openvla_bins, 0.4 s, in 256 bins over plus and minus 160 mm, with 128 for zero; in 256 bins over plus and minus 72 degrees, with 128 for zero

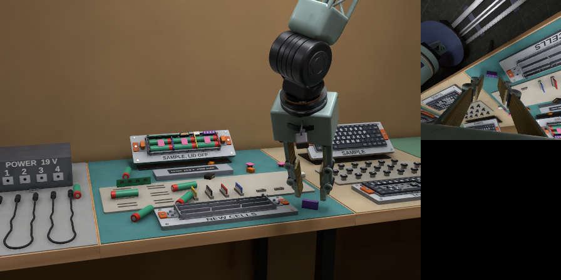R 227 106 1110, 19 75 63, -92 -10 39, 45. Base. Camera 421, 0 -97 -24

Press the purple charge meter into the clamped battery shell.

128 122 130 103 154 152 66 128 128 128
